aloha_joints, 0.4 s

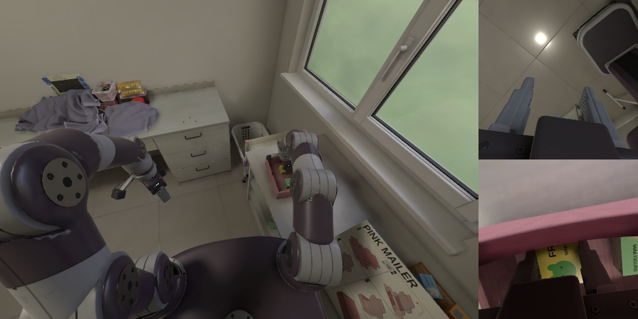R joints 14 65 21 56 -23 36 93, 547 -365 27, 1 -24 -97, -100 -3 0, 47. L joints 8 -8 28 116 0 44 -57, 338 226 294, 0 1 -100, -77 -64 0, 60. Torso joints 721. Base. Camera 17 -11 840, 61 -9 -78, -14 -99 0
[0.132, -0.139, 0.487, 2.023, -0.007, 0.767, -1.001, 0.63, 0.248, 1.135, 0.368, 0.975, -0.405, 0.632, 1.622, 0.51, 0.721, 0.000, 0.000, 0.000]

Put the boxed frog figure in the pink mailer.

[0.132, -0.139, 0.487, 2.023, -0.007, 0.767, -1.001, 0.63, 0.248, 1.144, 0.366, 0.970, -0.405, 0.631, 1.622, 0.66, 0.721, 0.000, 0.000, 0.000]
